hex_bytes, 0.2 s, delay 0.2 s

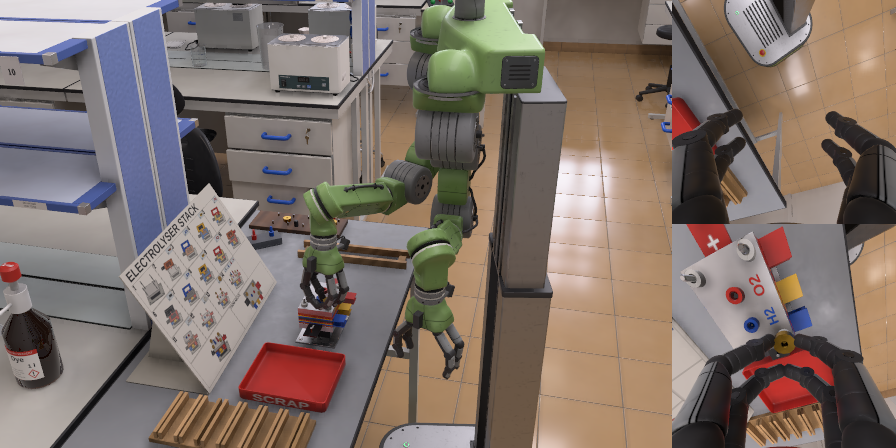R -63 954 1383, -4 100 -6, 80 0 -60, 18, tips 19 -16 146, 18 18 146, -18 5 142, -18 -5 142. L 155 946 1161, 0 100 0, 79 0 -62, 93, tips 18 54 147, 18 -54 147, -18 -55 146, -18 55 147. Base. Camera 1076, -2 48 88, 100 4 0

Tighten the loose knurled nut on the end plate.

8147A27F5860801D62F9E7F67F380C80080D80180080D8008007E580F8038037FF800800800436800800800800800800800800800800800800800800800
